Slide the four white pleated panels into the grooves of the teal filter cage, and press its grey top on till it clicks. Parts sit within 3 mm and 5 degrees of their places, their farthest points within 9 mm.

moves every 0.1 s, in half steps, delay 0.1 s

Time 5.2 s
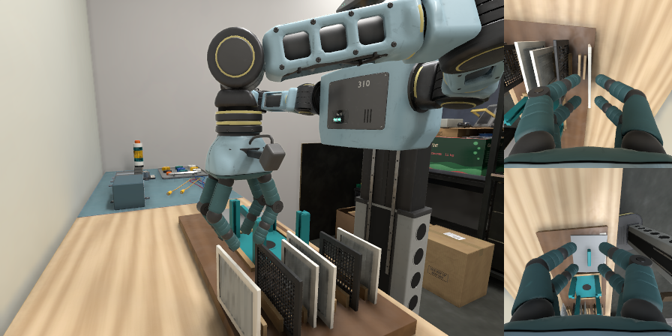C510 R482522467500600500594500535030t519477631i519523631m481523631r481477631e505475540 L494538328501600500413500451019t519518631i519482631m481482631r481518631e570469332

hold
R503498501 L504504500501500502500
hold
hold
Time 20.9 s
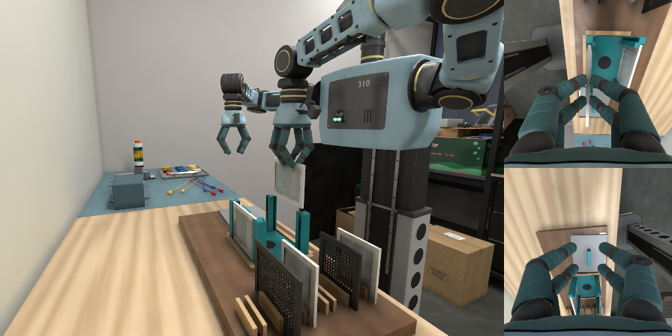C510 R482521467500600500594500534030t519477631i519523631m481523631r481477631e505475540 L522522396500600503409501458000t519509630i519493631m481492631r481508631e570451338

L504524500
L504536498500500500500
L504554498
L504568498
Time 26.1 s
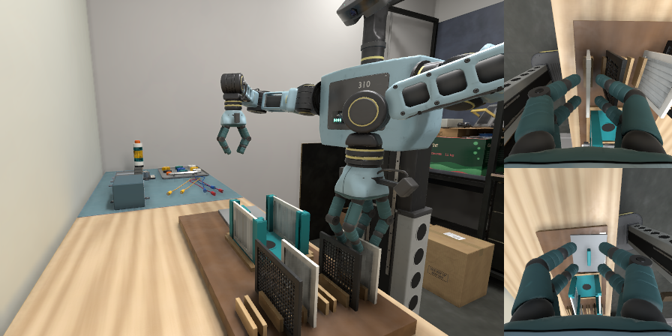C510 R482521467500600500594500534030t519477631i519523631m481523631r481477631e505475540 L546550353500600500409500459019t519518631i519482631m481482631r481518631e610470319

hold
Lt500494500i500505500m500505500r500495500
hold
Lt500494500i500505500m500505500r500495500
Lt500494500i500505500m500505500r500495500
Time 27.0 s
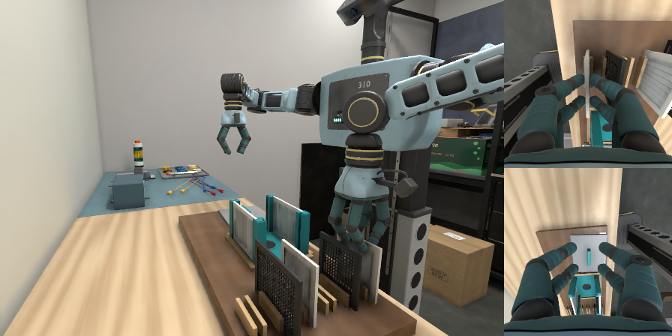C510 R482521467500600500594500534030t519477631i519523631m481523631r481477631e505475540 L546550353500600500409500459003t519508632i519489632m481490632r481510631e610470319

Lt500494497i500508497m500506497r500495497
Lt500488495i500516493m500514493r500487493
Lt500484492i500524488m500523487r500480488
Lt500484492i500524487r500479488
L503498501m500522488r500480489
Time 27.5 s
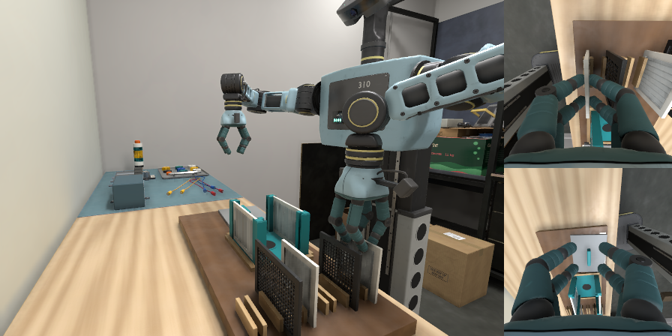C510 R482521467500600500594500534030t519477631i519523631m481523631r481477631e505475540 L546550353500600500409500459000t519507631i519490631m481491631r481508631e610470319

L503482501
L503462501
L500430500
L501402502500502500500
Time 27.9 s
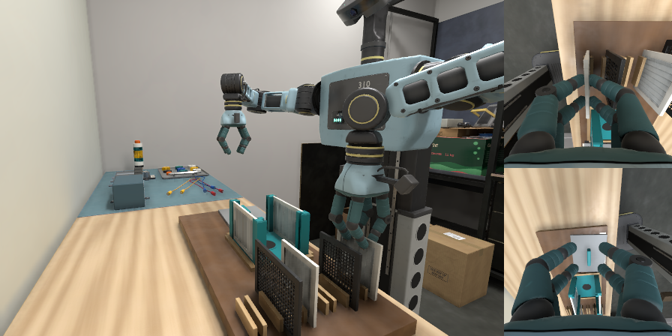C510 R482521467500600500594500534030t519477631i519523631m481523631r481477631e505475540 L546548353500600500409500459000t519506631i519490631m481491631r481508630e611470319

L498382505500514500500
L492374512500530500500e503456507
L474386536500546500500
L454408560500558500500
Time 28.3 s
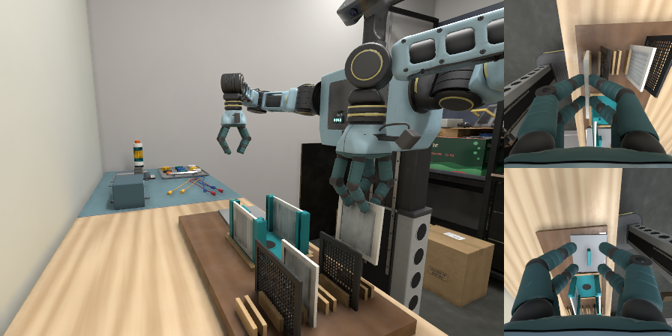C510 R482521467500600500594500534030t519477631i519523631m481523631r481477631e505475540 L545530354500600500406500465000t519506631i519490631m481491631r481508630e613465319

L437444581499566498500
L430472588502570499500
L431490590502572499500
L433498589503572501500
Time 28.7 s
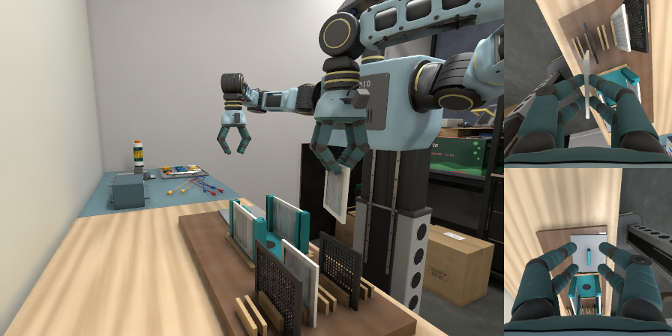C510 R482521467500600500594500534030t519477631i519523631m481523631r481477631e505475540 L536518365500600499400500500000t519506631i519490631m481491631r481508630e599457323

L435500586501572502500
L435500586501570502500e399490549
L434500587501570502500e404494554
L432500588501570502500e407498561
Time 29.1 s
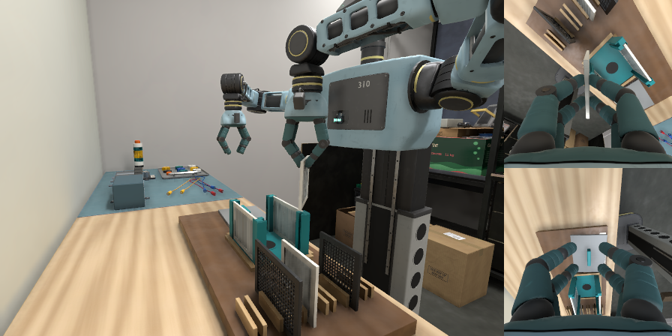C510 R482521467500600500594500534030t519477631i519523631m481523631r481477631e505475540 L525518379501600500409501541000t519506631i519490631m481491631r481508630e582454329

L428500594501572502500
L425502597501570502500
L420502601501566502500
L423506598503560501500
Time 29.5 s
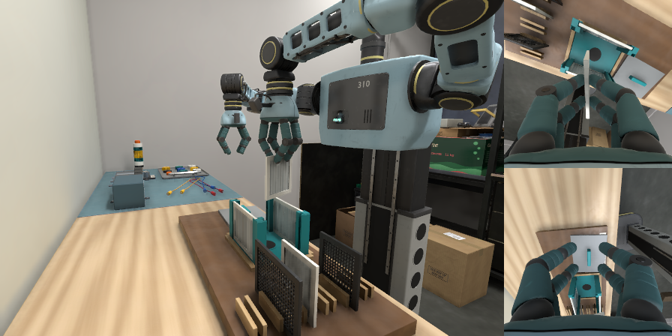C510 R482521467500600500594500534030t519477631i519523631m481523631r481477631e505475540 L512518395501600499433501574000t519506631i519490631m481491631r481508630e565454341

L436512583503544503500
L454518560502528504500
R504498498 L477516532502514504500
L490510513
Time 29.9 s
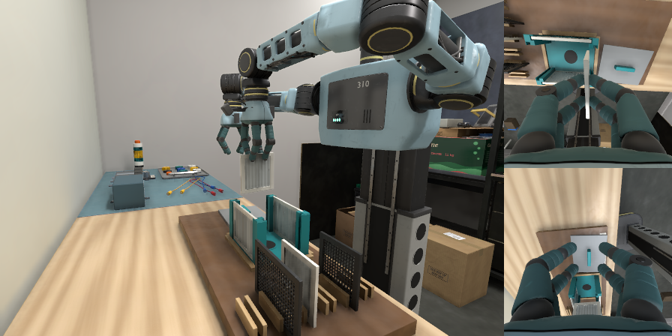C510 R482522467500600500594500534030t519477631i519523631m481523631r481477631e505475540 L500520409501600500456501590000t519506631i519490631m481491631r481508630e553458354

hold
L502500499
hold
hold
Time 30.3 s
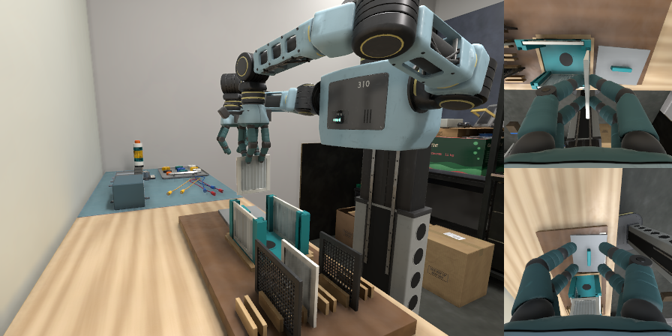C510 R482521467500600500594500534030t519477631i519523631m481523631r481477631e505475540 L499521411500600500459500591000t519506631i519490631m481491631r481508630e552459356

L500504500496504502500
L500510500494506501500
L500514500
L502514499
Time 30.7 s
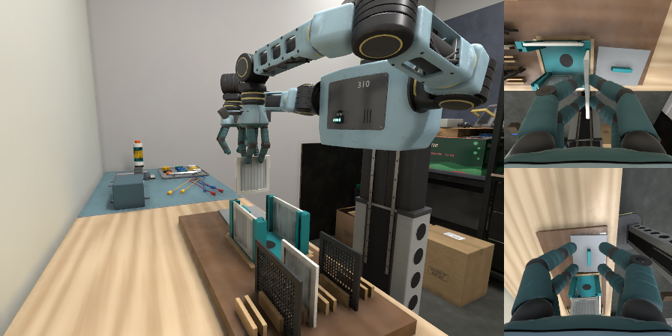C510 R482521467500600500594500534030t519477631i519523631m481523631r481477631e505475540 L499521411500600499460501592000t519506631i519490631m481491631r481508630e552459357

L504514498
L504516498
L504524498
L504536498t500486493m500522488
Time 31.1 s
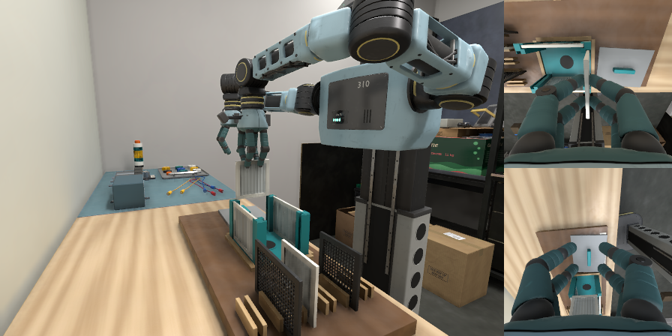C510 R482521467500600500594500534030t519477631i519523631m481523631r481477631e505475540 L498524411500600498461502592000t519506631i519490631m481491631r481508630e551460357

L503554501
L503570501
L502578499
L504580498
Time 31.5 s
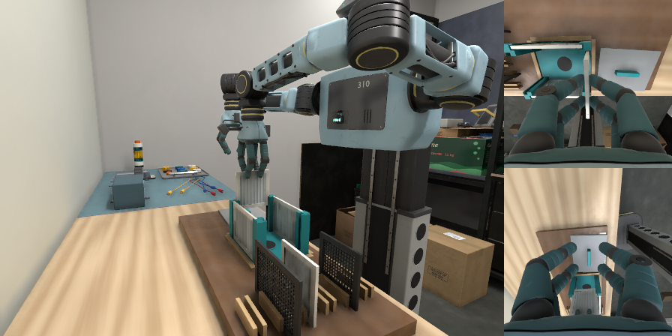C510 R482521467500600500594500534030t519477631i519523631m481523631r481477631e505475540 L498532411500600497461502592000t519506631i519490631m481491631r481508630e550464357

L504570498501502502500
L504560498
L504544500
L504530498
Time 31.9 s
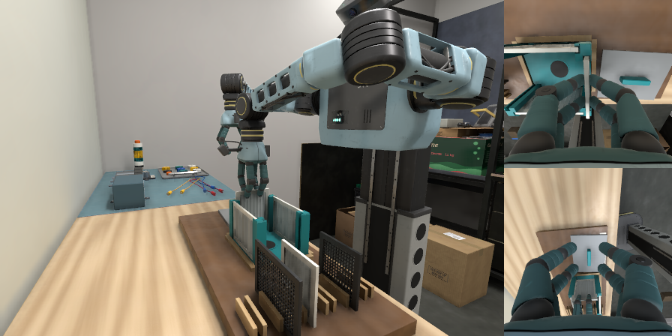C510 R482521467500600500594500534030t519477631i519523631m481523631r481477631e505475540 L498545411500600498462502592000t519506631i519490631m481491631r481508630e549470358

hold
hold
hold
hold
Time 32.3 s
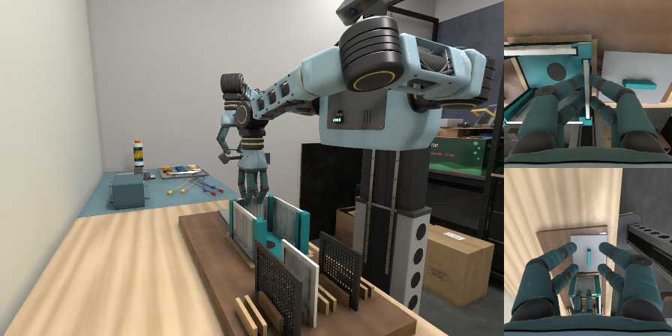C510 R482521467500600500594500534030t519477631i519523631m481523631r481477631e505475540 L498549411500600498462502592000t519506631i519490631m481491631r481508630e549472358

Lt500493497i500513495m500512495r500489495
Lt500501500i500501500m500499500r500499500
Lt500502500i500498500m500498500r500502500
Lt500504500i500496500m500496500r500504500
Lt500510499i500491499m500491499r500509499
Lt500510500m500491500r500510500
Lt500507500i500496500m500495500r500506500
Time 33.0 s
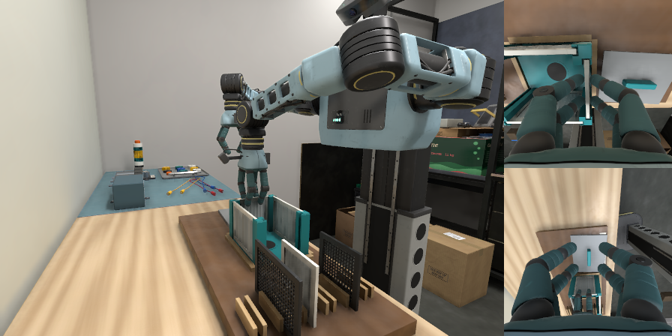C510 R482521467500600500594500534030t519477631i519523631m481523631r481477631e505475540 L498549411500600498462502592010t519512631i519486631m481487631r481512631e549472358

Lt500502500
L503486501e501488502
L504464498
L509444481500490500500
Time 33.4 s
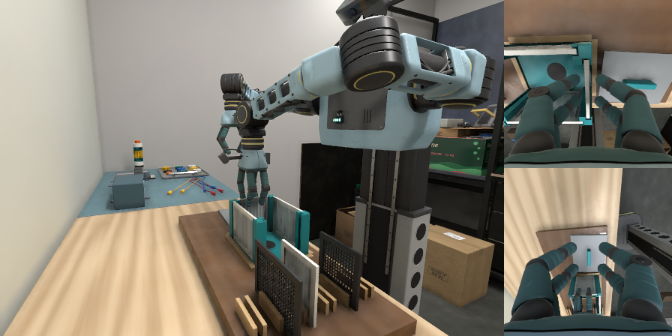C510 R482521467500600500594500534030t519477631i519523631m481523631r481477631e505475540 L498549411500600498462502592020t519518631i519481631m481481631r481518631e549472358

L518436446500472500500
L523446415500454500500
L530466395500440500500
L531486392500434500500
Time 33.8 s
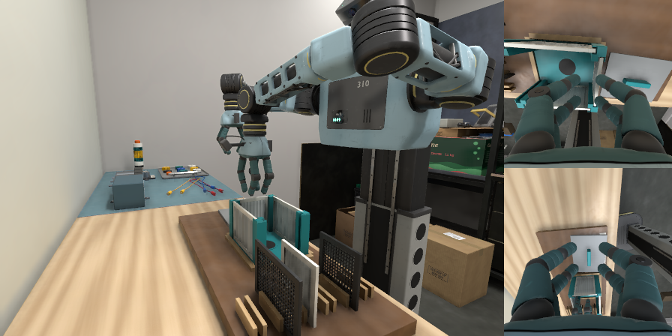C510 R482521467500600500594500534030t519477631i519523631m481523631r481477631e505475540 L500539405500600498451502587020t519518631i519482631m481482631r481518631e553465352

L530496397500430500500
L529498404500430500500
L527498409500430500500
L525500410500432500500e550492456
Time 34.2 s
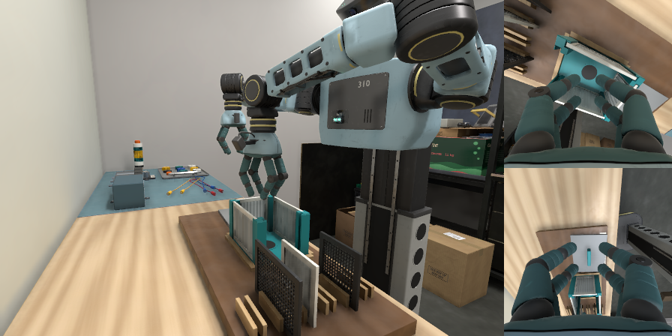C510 R482521467500600500594500534030t519477631i519523631m481523631r481477631e505475540 L505537387500600498421501561020t519518631i519482631m481482631r481518631e562463340

L526500412502432499500e550492460
L525500410502432499500
L525498410500432500500
L528500406500432500500
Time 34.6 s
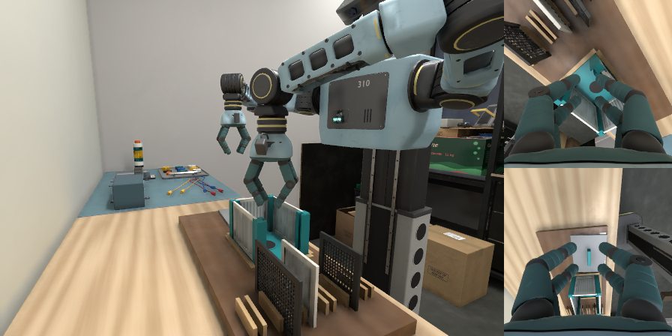C510 R482521467500600500594500534030t519477631i519523631m481523631r481477631e505475540 L509537372500600500403500525020t519518631i519482631m481482631r481518631e571462333

L528500402500432500500
L530502397500432500500
L532504389500434500500
L529512397498444501500
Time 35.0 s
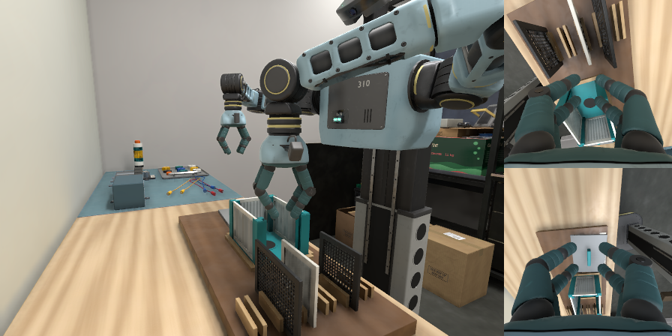C510 R482521467500600500594500534030t519477631i519523631m481523631r481477631e505475540 L513538356500600500401500485020t519518631i519482631m481482631r481518631e581463327

L524522421498462501500
L516524451498478501500
L509516476
hold
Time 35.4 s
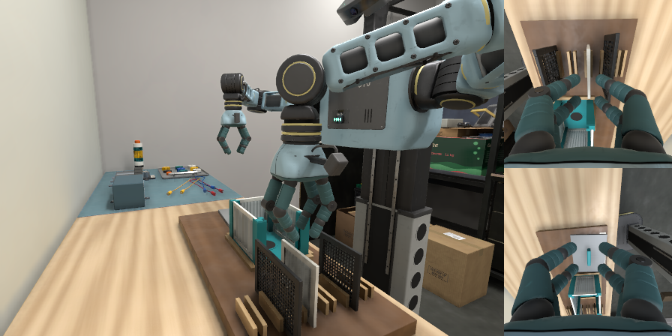C510 R482521467500600500594500534030t519477631i519523631m481523631r481477631e505475540 L517541341500600500408500460020t519518631i519482631m481482631r481518631e589465323

L502500499500500500500
hold
hold
L503514501
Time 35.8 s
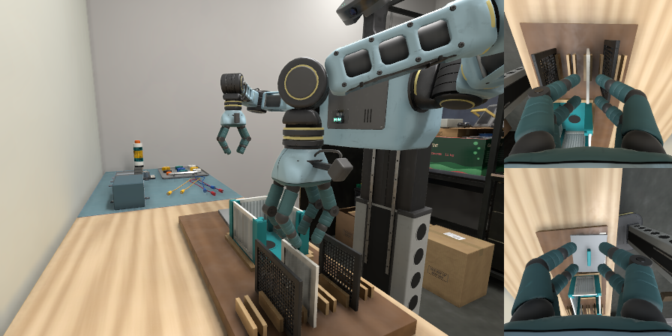C510 R482521467500600500594500534030t519477631i519523631m481523631r481477631e505475540 L517541340500600500409500458020t519518631i519482631m481482631r481518631e589465323

L501528502
L501538502
L503538501e486506504
L503532501e488506503
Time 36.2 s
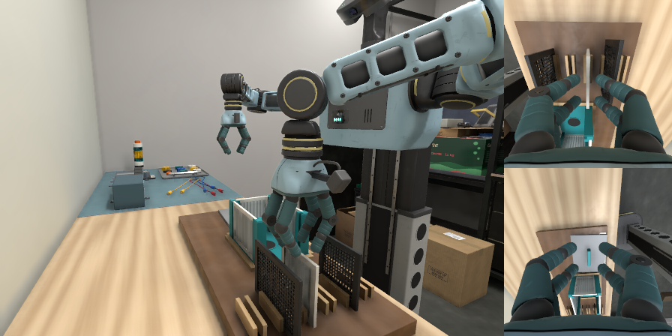C510 R482521467500600500594500534030t519477631i519523631m481523631r481477631e505475540 L517546340500600500409500459020t519518631i519482631m481482631r481518631e588467323

L503526501
L503516501
hold
hold
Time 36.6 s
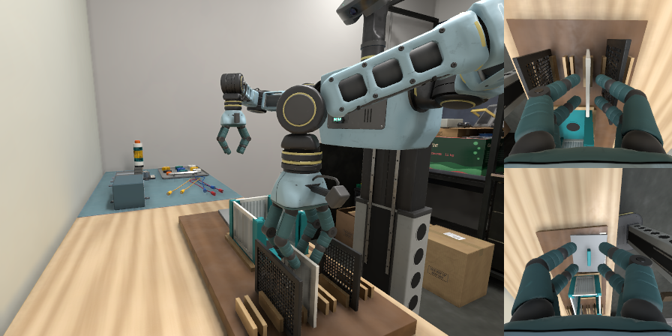C510 R482521467500600500594500534030t519477631i519523631m481523631r481477631e505475540 L517550340500600500409500459020t519518631i519482631m481482631r481518631e587468323

hold
Lt500496500i500506500m500505500r500496500
hold
Lt500496500r500496500
Lt500496500i500506499m500505500r500496500
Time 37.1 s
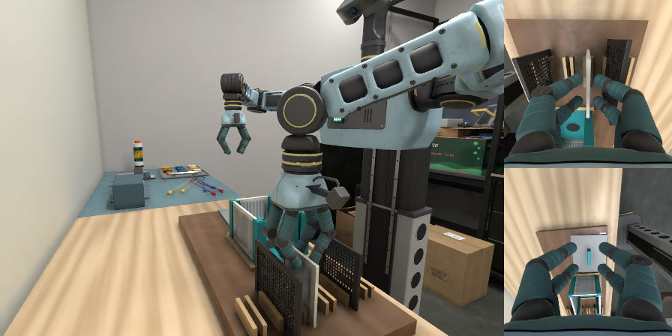C510 R482521467500600500594500534030t519477631i519523631m481523631r481477631e505475540 L517550340500600500409500459012t519515631i519486631m481485631r481515631e587468323

Lt500496500i500506499m500505500r500496500
Lt500496500i500505500r500496500
Lt500496500i500504500m500505500r500496500
Lt500501500i500499500m500505500r500496500
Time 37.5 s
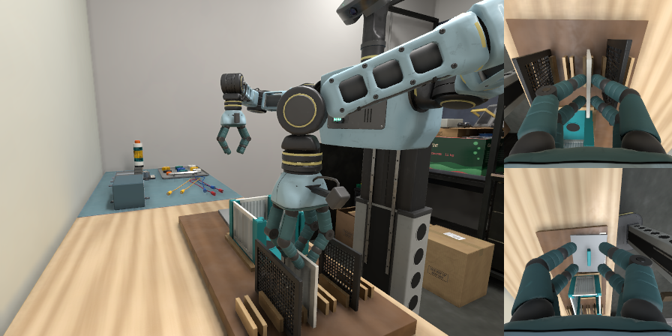C510 R482521467500600500594500534030t519477631i519523631m481523631r481477631e505475540 L517550340500600500409500459003t519511631i519491631m481490631r481511631e587468323

Lt500499500i500502500m500501500r500499500
Lt500494497i500510495m500508496r500492496
Lt500488495i500518491m500516491r500484492
Lt500485493i500522488m500521488r500479489
L502496499
L503482501r500480489
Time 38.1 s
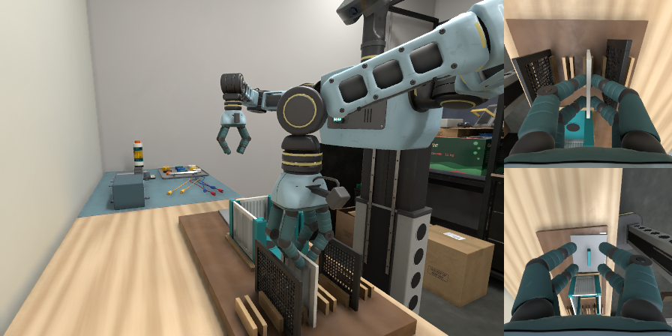C510 R482521467500600500594500534030t519477631i519523631m481523631r481477631e505475540 L517551340500600500409500459000t519509630i519493631m481492630r481509630e587468323

L503460501
L503428501
L503402501500504500500
L501390502500524500500
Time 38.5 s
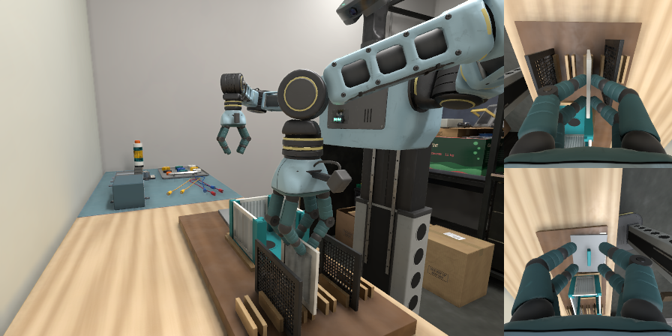C510 R482521467500600500594500534030t519477631i519523631m481523631r481477631e505475540 L517543340500600500409500459000t519509630i519493631m481492630r481509630e588466323

L502392505500548500500
L502408514500564500500
L500424524499570498500
L499444538499572498500e491476510
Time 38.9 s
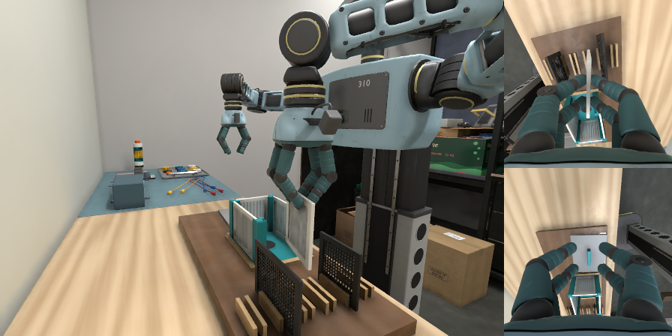C510 R482521467500600500594500534030t519477631i519523631m481523631r481477631e505475540 L517526341499600500401499484000t519509630i519493631m481492630r481509630e591460323

L499458547499572498500
L499472555500572500500
L500482559500572500500
L498490560502572499500
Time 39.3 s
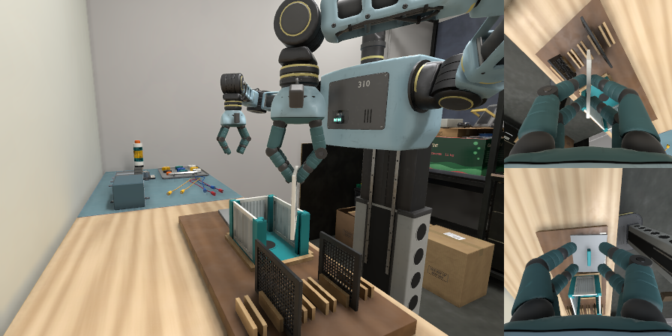C510 R482521467500600500594500534030t519477631i519523631m481523631r481477631e505475540 L516519349500600499403500526000t519509630i519493631m481492630r481509630e589457325

L499496562502572499500
L500498564502572499500
L499500566500572500500
L500502572500572500500e466496517
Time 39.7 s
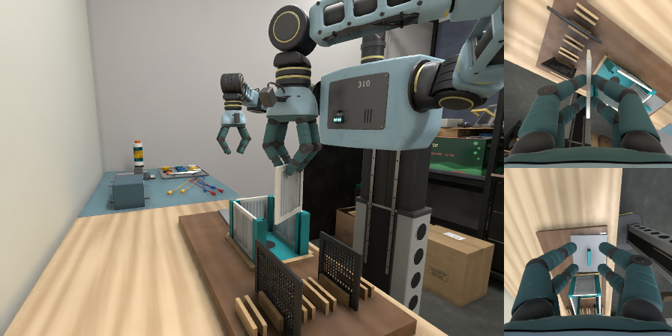C510 R482521467500600500594500534030t519477631i519523631m481523631r481477631e505475540 L516518360500600500423500563000t519509630i519493631m481492630r481509630e585457327

L499504575501570502500e463494521
L499510571503558501500
L498516560503542501500
L499514538500524500500
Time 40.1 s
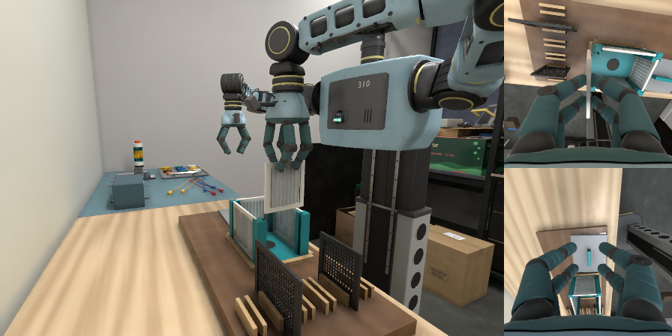C510 R482521467500600500594500534030t519477631i519523631m481523631r481477631e505475540 L515519372500600500452500588000t519509630i519493631m481492630r481509630e580456330

L502508519500510500500
hold
L504500500
hold
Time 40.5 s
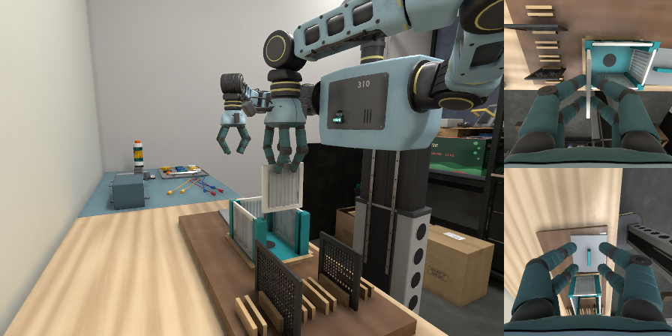C510 R482521467500600500594500534030t519477631i519523631m481523631r481477631e505475540 L515521376500600500459500591000t519509630i519493631m481492630r481509630e577457331

hold
L504504498
L504510498
L504514498
L504514498
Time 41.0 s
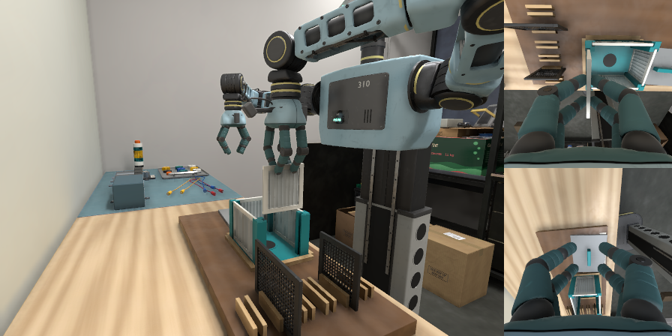C510 R482521467500600500594500534030t519477631i519523631m481523631r481477631e505475540 L515521375500600500459500591000t519509630i519493631m481492630r481509630e577457331

L504514498
L504516498
L504526498
L504538498
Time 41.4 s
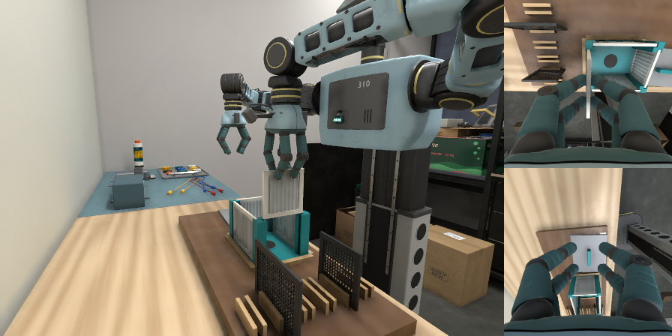C510 R482521467500600500594500534030t519477631i519523631m481523631r481477631e505475540 L515524375500600500459500591000t519509630i519493631m481492630r481509630e576458331

L503556501
L502568499
L503578501501500502500
L504580498
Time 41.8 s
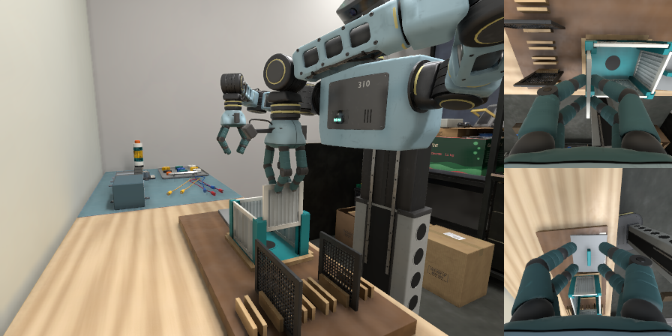C510 R482521467500600500594500534030t519477631i519523631m481523631r481477631e505475540 L515533375500600500459500591000t519509630i519493631m481492630r481509630e575462330

L504572500
L504560498
L503542501
L502528499
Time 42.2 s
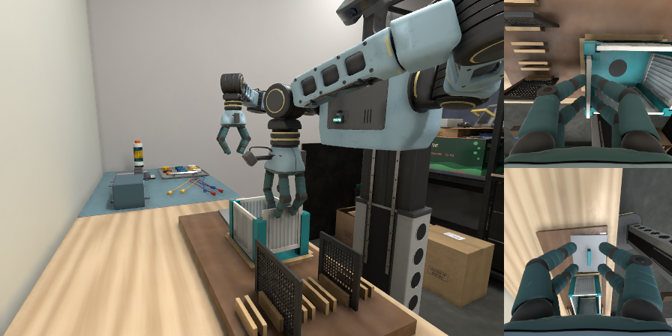C510 R482521467500600500594500534030t519477631i519523631m481523631r481477631e505475540 L515545375500600500459500591000t519509630i519493631m481492630r481509630e573467330

L503516501
hold
hold
L504498498
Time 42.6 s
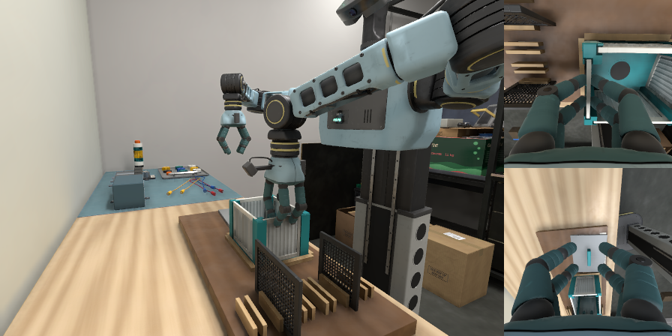C510 R482521467500600500594500534030t519477631i519523631m481523631r481477631e505475540 L515549375500600500458500591000t519509630i519493631m481492630r481509630e572469331

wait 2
Lt500493497i500511495m500510495r500489495
Lt500499500i500500499m500501500r500501500
Lt500502500i500498500m500498500r500502500
Lt500504500i500496500m500496500r500504500
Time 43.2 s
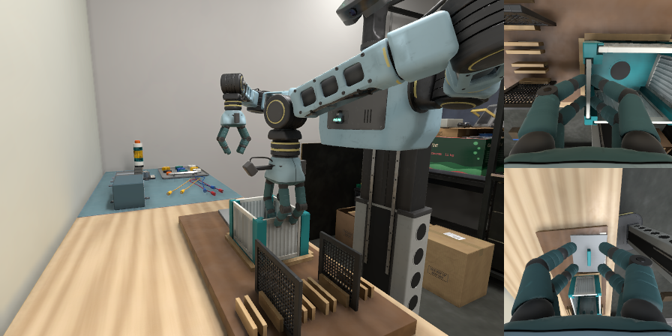C510 R482521467500600500594500534030t519477631i519523631m481523631r481477631e505475540 L515549375500600500459500591001t519509631i519492631m481492631r481510630e573469330

Lt500509500i500491500m500490500r500508500
Lt500509500i500490500m500490500r500509500
Lt500505500i500493500m500493500r500506500
hold
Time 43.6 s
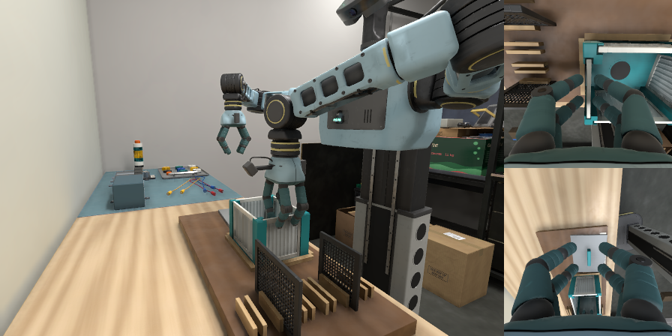C510 R482521467500600500594500534030t519477631i519523631m481523631r481477631e505475540 L515549375500600500459500591017t519517631i519484631m481484631r481517631e573469330

R509504490 L502486499e499488503
R516516471 L502460499
R524530450 L507428492
R533542431 L517402479
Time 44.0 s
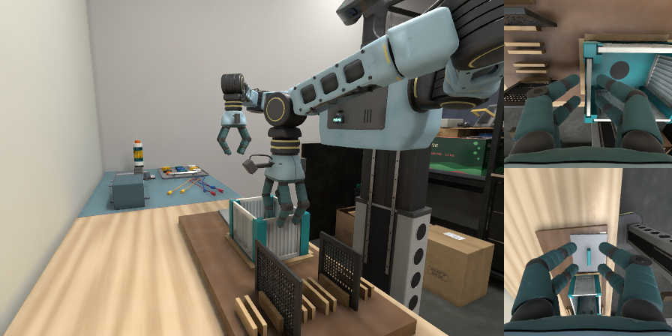C510 R483522465500600500594500534030t519477631i519523631m481523631r481477631e504475539 L515547375500600500459500591022t519519631i519481631m481481631r481519631e573468330

R537550420e447494436 L533392457
R539556417 L549400432
R537564422 L564414412
R534572430 L570430401
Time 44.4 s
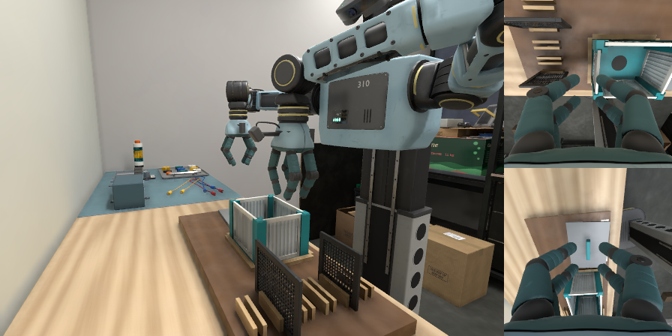C510 R488530453500600500594500534030t519477631i519523631m481523631r481477631e495475529 L519530370499600500458499591022t519519631i519481631m481481631r481519631e582461327

R529582443 L566444407
R522592457 L554458425
R515590474 L537472451
R506578489 L522484475
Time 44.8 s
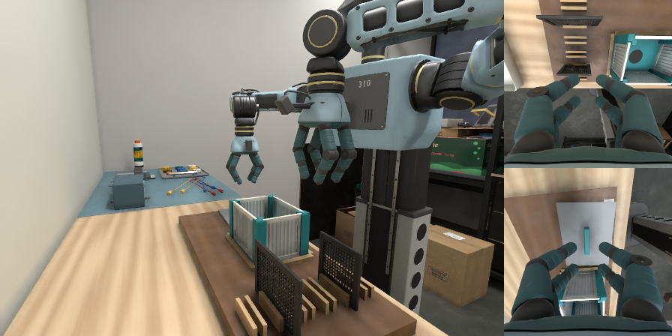C510 R493544442501600500594499534030t519477631i519523631m481523631r481477631e489478518 L529520354499600501459499591022t519519631i519481631m481481631r481519631e599461321

R502556499
R501530502
R502512504501500502500
hold
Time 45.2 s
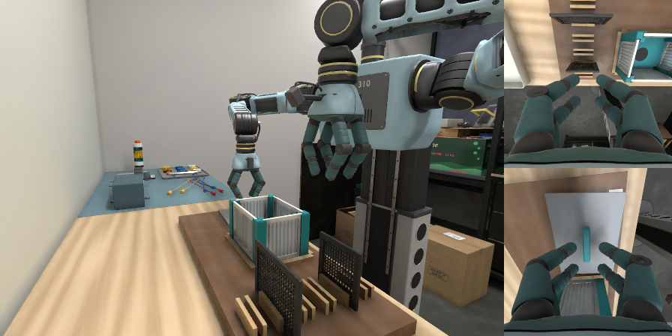C510 R493555441501600500594499534030t519477631i519523631m481523631r481477631e488482515 L532518351499600500459499591022t519519631i519481631m481481631r481519631e603461321

hold
R502498499
R502502499
R500518500
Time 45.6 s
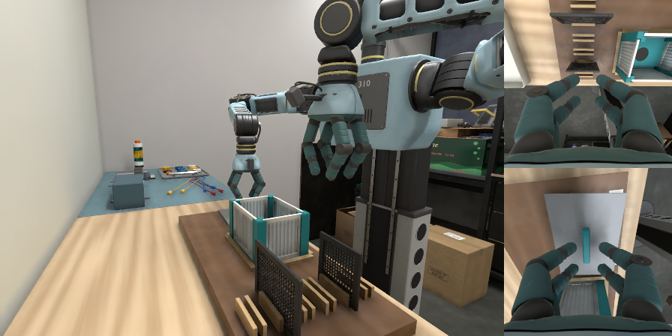C510 R493555441500600500594500535030t519477631i519523631m481523631r481477631e488482515 L532518351500600500459500591022t519519631i519481631m481481631r481519631e603461321

R498538501
R498552501e497514493
R498556501e496516486
R500548500e498512490 Le495492504
